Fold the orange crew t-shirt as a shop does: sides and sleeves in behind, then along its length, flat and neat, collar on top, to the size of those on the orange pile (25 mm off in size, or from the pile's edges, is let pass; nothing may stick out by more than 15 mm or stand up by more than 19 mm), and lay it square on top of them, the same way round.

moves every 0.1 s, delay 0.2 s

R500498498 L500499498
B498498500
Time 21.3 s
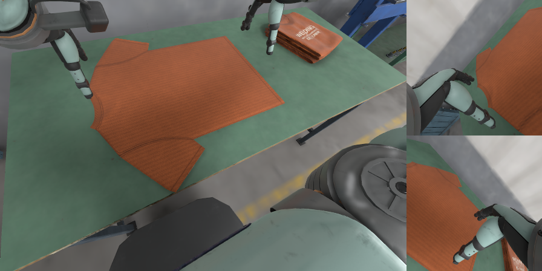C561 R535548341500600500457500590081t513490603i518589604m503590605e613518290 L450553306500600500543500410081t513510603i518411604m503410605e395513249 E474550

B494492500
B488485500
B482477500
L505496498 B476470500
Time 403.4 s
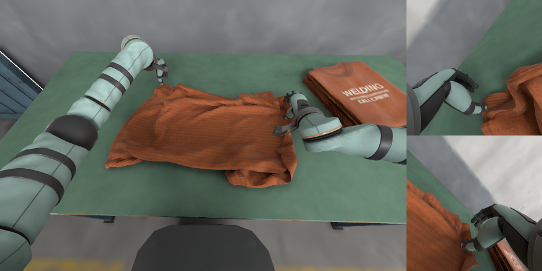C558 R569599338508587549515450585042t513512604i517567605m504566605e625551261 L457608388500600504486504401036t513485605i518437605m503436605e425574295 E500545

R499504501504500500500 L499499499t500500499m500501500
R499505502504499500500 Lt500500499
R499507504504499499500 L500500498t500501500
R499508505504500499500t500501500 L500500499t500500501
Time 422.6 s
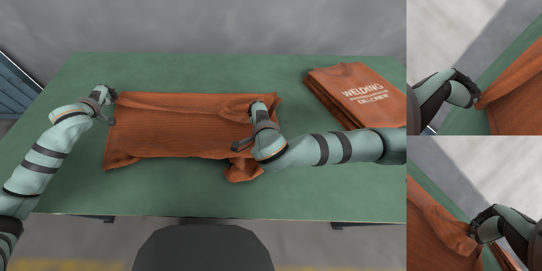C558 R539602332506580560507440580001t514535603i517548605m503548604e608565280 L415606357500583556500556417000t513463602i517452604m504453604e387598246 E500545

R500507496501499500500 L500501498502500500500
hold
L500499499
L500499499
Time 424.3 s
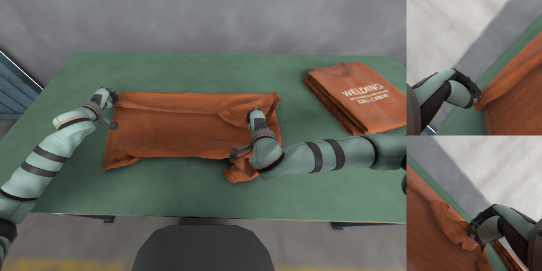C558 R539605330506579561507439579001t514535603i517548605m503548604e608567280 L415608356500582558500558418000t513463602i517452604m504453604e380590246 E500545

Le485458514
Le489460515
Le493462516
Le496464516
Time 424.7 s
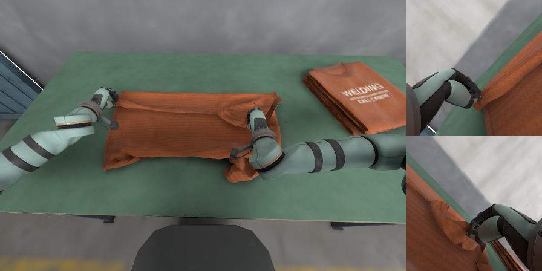C558 R539606331506579561507439579001t514535603i517548605m503548604e608567280 L415608356500581558500558419000t513463602i517452604m504453604e373572251 E500545

L500498499e499470514
Le500484509
hold
hold
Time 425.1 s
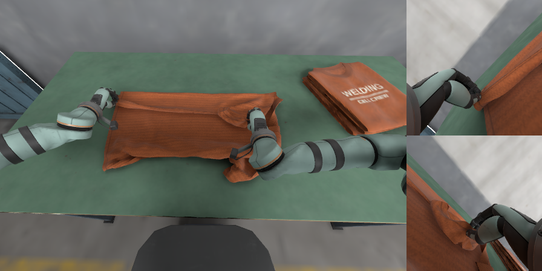C558 R539606331506579561507439579001t514535603i517548605m503548604e608567280 L415608356500581558500558419000t513463602i517452604m504453604e372560256 E500545

hold
R500498499
hold
L500498499
hold
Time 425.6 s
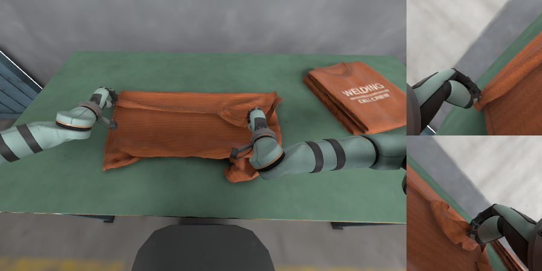C558 R539605330506579561507439579001t514535603i517548605m503548604e608567280 L415608356500582558500558418000t513463602i517452604m504453604e372559256 E500545

hold
R500499498 L501498499499500500500
R500499497 L501499498
R500500496
R500501496 L500499497
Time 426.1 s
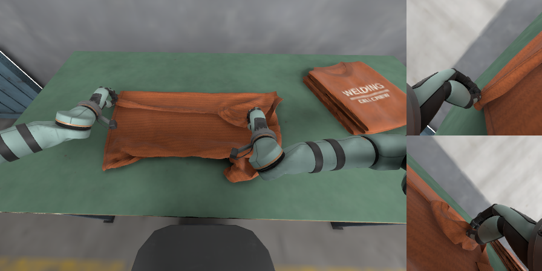C558 R539605330506579561507439579001t514535603i517548605m503548604e608567279 L415608356500582557500557418000t513463602i517452604m504453604e372559256 E500545

R500501495 L500499496499500500500
R500501493 L501500496
R499501493 L501500496
R499502493499501501500 L501500496499500500500
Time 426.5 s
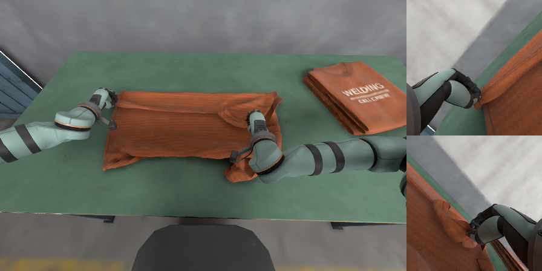C558 R539606328506579561507439579001t514535603i517548605m503548604e608569279 L415608354500583556500556417000t513463602i517452604m504453604e372559256 E500545

R499502492 L500500496
R499502492e498501500 L500500496
R499502492e498501500 L501500495499500500500
R499501492 L501500495
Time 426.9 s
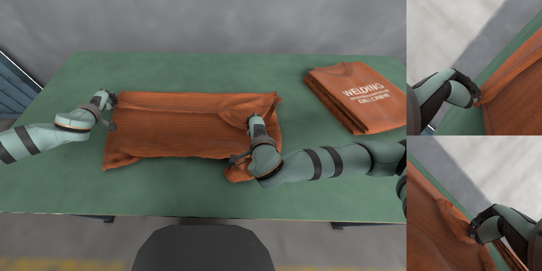C558 R538608325506580560508440579001t514535603i517548605m503548604e607571278 L415609353500583555500555417000t513463602i517452604m504453604e371559255 E500545

R499502492 L500501496
R499502493499500500500 L500500496499499500500
R500502493 L500500496
R500501494 L501499497
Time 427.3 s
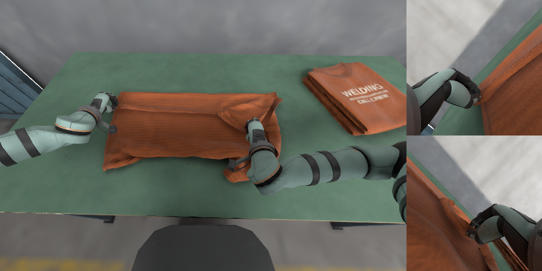C558 R538609322506580560508440580001t514535603i517548605m503548604e607574278 L415611352500584554500554416000t513463602i517452604m504453604e371559255 E500545

R499501495 L501499497
R499500496 L501499497499501500500
R500500497
R501499497 L500498499499500500500
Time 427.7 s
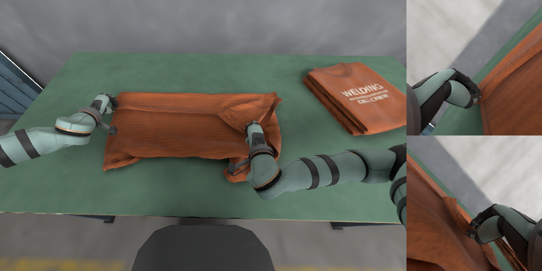C558 R537610320506580559508440580001t514535603i517548605m503548604e607576277 L415611351500585553500553415000t513463602i517452604m504453604e371559254 E500545

R501499498
hold
L501499499
hold
hold
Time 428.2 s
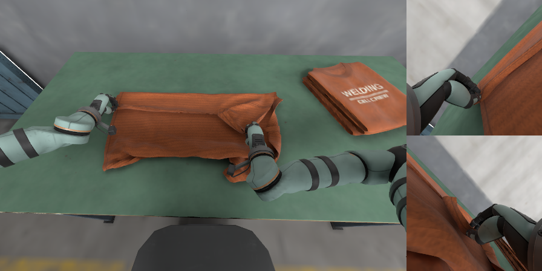C558 R537611320506580559508440580001t514535603i517548605m503548604e607576277 L415611351500585552500552415000t513463602i517452604m504453604e371558255 E500545

hold
hold
R500498499497499501500t501510497i500492497m501499500 Lt501494498i500507498m500502500
R500498500494499501500t500503499i500497498m501501500 Lt501501500i500502499m500499500
R501497500493500500500t499494501i500504500m500504501 L500497498t500509502i501496501m499495501
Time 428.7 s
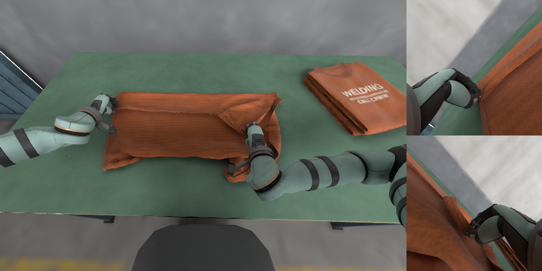C558 R537611320505581558508442581001t514534603i517548605m503548604e607575277 L415611351500585552500552415000t513463602i517452604m504453604e371558255 E500545

R501497499493499500500t499492501m500503501 Lt500510502
R501497499494499501500t499487502i500508501m500507501e502489504 L501496498t500514502i501491501m499492501
R501496499494500501500t499493501i500504501m500503501 Lt500507502i500496501m500496501
R500496499493500501500t500492500i500507500m500506500 L500496499t500508500i500493500m500494500
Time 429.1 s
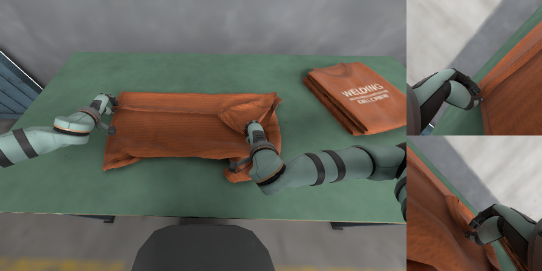C558 R537610320504587549507451587012t513528604i517552605m504552605e608571278 L415610350500585552500552415011t513472604i518448605m503448605e371558254 E500545

R500496499493499501500t500498500i500502500m500501500 L500496499t500502500i500498500m500498500
R501496499494499500500t500495500i500506500m500505500 L501496498t500506500i500494500m500494500
R501496498494499500500t500498500i500502500m500502500 L501496497t500502500i500498500m500498500
R500495498492499501500t500496500i500504500m500504500 L500496496t500504500i500496500m500496500
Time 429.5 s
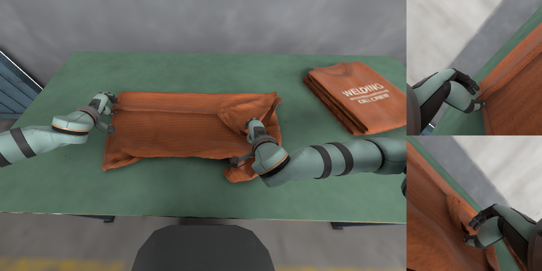C558 R537609319503591540507460591023t513521604i517557605m504557605e609568278 L415609350500585552500552415023t513478604i518443605m503443605e370557254 E500545

R500494499491498501500t500498500i500501500m500502500 L500496495t500502500i500498500
R500493499491498500500t500498500i500502500m500502500e503482503 L501496493t500502500
R500492499491498500500e502481504 L501496491i500499500
R501491498491498501500t500499500m500501500 L500496489t500501500
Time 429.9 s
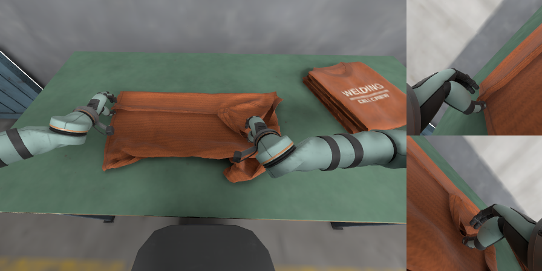C558 R537607319501596527504473596030t512518604i517561605m504561605e610562279 L415609348500585552500552415030t513482604i518439605m503439605e370556253 E500545

R501490498491497501500 L500496489t500501500i500499500m500499500
R500490499491497500500 L501495490
R500490500492498500500 L501495490
R501489501494498500500 L500493491498500500500
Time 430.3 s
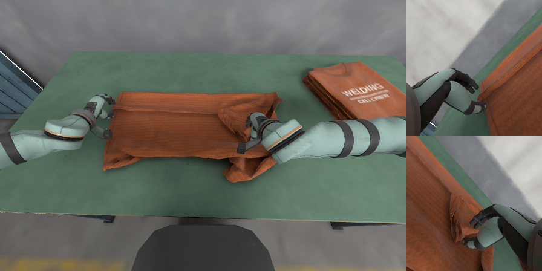C558 R537604318500599515501485599031t512518604i517561605m503561605e611555280 L415607344500585552500552415031t513483604i518439605m503439605e369554250 E500545

R502487503 L499490492496500500500
R502486507499499500500 L498486491495500500500
R503485510499498500500 L498483491494500501500
R503484512499498500500 L498481491494500500500
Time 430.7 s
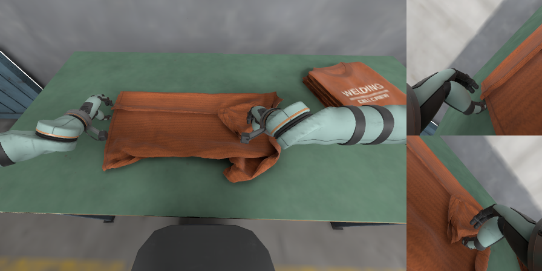C558 R538599320500600509499491600031t512518604i517561605m503561605e612550280 L415604340500588548500548412032t512483604i518438605m503438605e368548248 E500545

R504483514 L497479492495500500500
R504482515500498500500 L497478492495500500500
R504483515499498500500 L497478492494500500500
R504484515499499500500 L497479493494500500500
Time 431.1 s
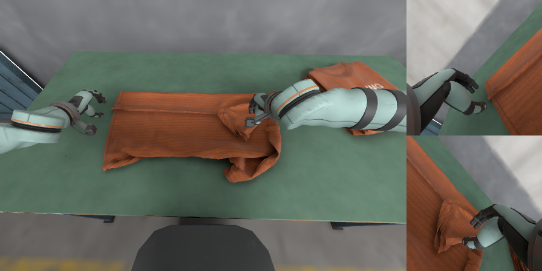C558 R539592326500600508496492600031t512518604i517561605m503561605e612546279 L413596337500591541500541409032t512483604i518438605m503438605e367538245 E500545

R504485515499499500500 L497480494495500500500
R504487513499498500500 L497482495495500500500
R503489510500498500500 L497484495495500500500
R502491507500498500500 L498488497495500500500
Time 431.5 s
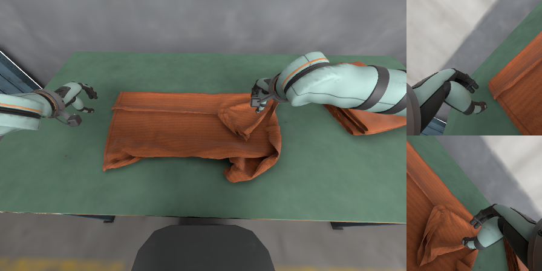C558 R540587333500600505494495600031t512518604i517561605m503561605e612543279 L412588334500594533500533406032t512483604i518438605m503438605e368531242 E500545

R501494504 L499492498495500500500
R501497502
L500497499499500500500
hold
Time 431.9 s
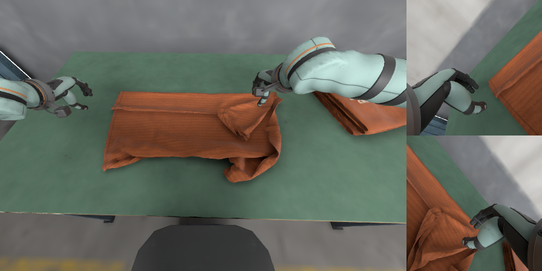C558 R541584336500600505492495600031t512518604i517561605m503561605e612542280 L411585333500596527500527404032t512483604i518438605m503438605e368529241 E500545

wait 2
L501499499
R500500500500499500500t500501500i500499500m500499500
R500502501
R500505502500498501500t501502500
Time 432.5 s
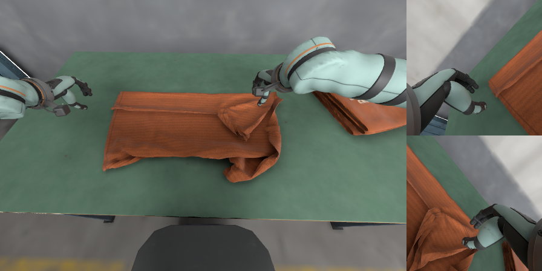C558 R541585336500600505491495599031t512518604i517561605m503561605e612542280 L411585333500596526500526404032t512483604i518438605m503438605e368529241 E500545

R499510504t501507499i500496499m500498499
R499514506500498500500t500501500i500499500m500499500
R499517507500498500500t500504499i500496499m500498499
R498518507500498500500t500500501i500499500m500499500
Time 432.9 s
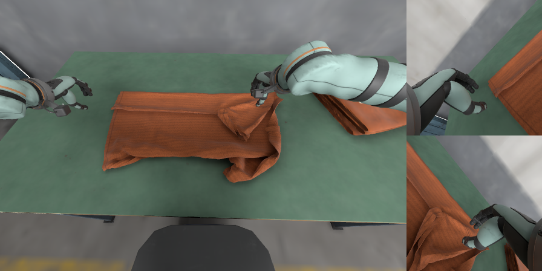C558 R540588338499600505489495599026t513521604i517559605m504560605e611546280 L411585333500596526500526404032t512483604i518438605m503438605e368529241 E500545

R497520508500498500500t500500501i500499500m500500501
R497520507500498500500t500504499i500498500m500499500
R497519506501498500500t500503500i500497500m500496500
R497517505501498500500t500504500m500495500
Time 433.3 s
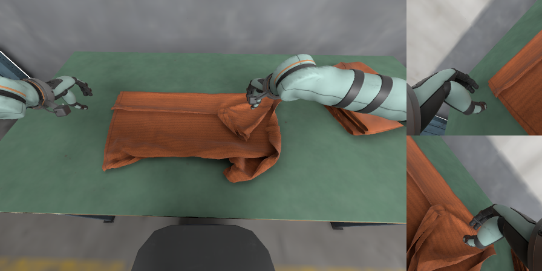C558 R539597341499600504486496599024t513522605i517557605m504559605e610552282 L411585333500596526500526404032t512483604i518438605m503438605e368529241 E500545

R497514503500498500500i500497500m500495500
R496512501t499500500i500501500m499500500
R495511499t500505498i500497499m500498499
R494509499t500501500i500499500m500498500
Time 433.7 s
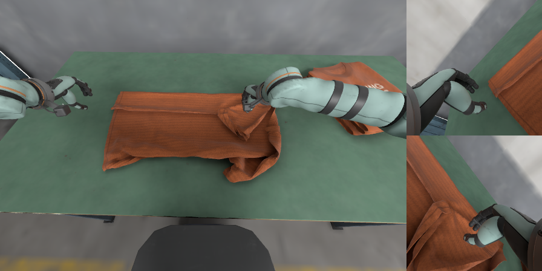C558 R537605344499600504483496598016t513526605i517554605m504554605e608556283 L411585333500596526500526404032t512483604i518438605m503438605e368529241 E500545

R494508498t500503499i500499500m500499500
R493506498t501507498i500497499m500498499
R492504498t501514495i500492497m500496498
R492502498t501513496i500492498
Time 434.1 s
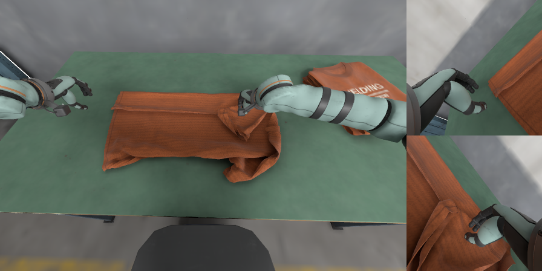C558 R535610343499600504483496598012t513528604i517553605m503553605e605560284 L411585333500596526500526404032t512483604i518438605m503438605e368529241 E500545

R491500497i500495499
R491499497t499489504i500506503m500502502
R490498497i500505502
R489498496
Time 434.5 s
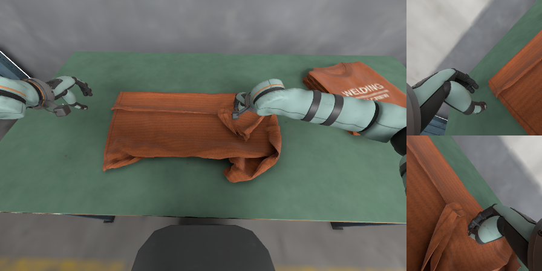C558 R530611343499600504483495598000t513538601i518548604m503550603e603561286 L411585333500596526500526404032t512483604i518438605m503438605e368529241 E500545

R489498496e492499506
R489498496
R488498495
R488499495t500499500
